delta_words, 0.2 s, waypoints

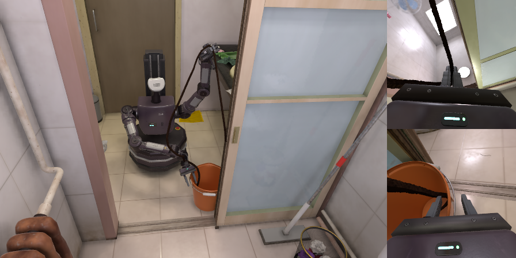R 45 1310 1239, 37 71 -60, -91 14 -39, 48. L 114 382 1313, 9 -45 -89, 83 -46 31, 4. Camera 1556, 2 56 83, 100 -4 0

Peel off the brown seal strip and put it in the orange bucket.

R left 8 up 17 away 14 tipaway 0 open 1 L left 20 up 5 near 13 tipnear 1 cw 1 tipright 1 close 4
